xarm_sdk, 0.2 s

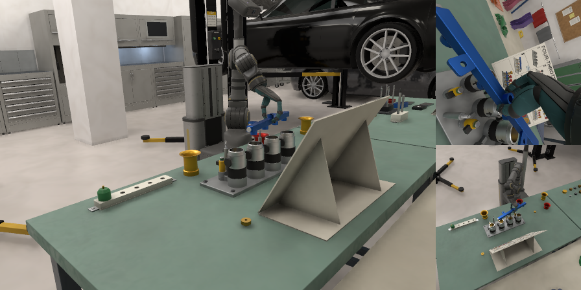R 403 -215 172, 7 -25 -96, 97 25 0, 17, tips 13 23 105, 18 52 106, 4 53 106. Base. Camera 1090 -1161 419, -68 68 -28, 71 70 -4
arm.set_servo_cartesian([402.6, -215.0, 172.4, 179.7, 15.2, 104.5])
arm.set_gripper_position(184)
arm.move_thumb(13.1, 22.6, 104.5)
arm.move_index(18.0, 52.4, 105.5)
arm.move_middle(3.7, 52.8, 105.6)
base.move(0.0, 0.0, 0.0)

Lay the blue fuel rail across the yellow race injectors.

arm.set_servo_cartesian([382.9, -279.3, 163.3, 179.7, 15.2, 94.5])
arm.set_gripper_position(30)
arm.move_thumb(13.8, 34.2, 101.6)
arm.move_index(17.7, 43.9, 103.1)
arm.move_middle(3.8, 48.7, 104.1)
base.move(0.1, 0.1, 0.0)
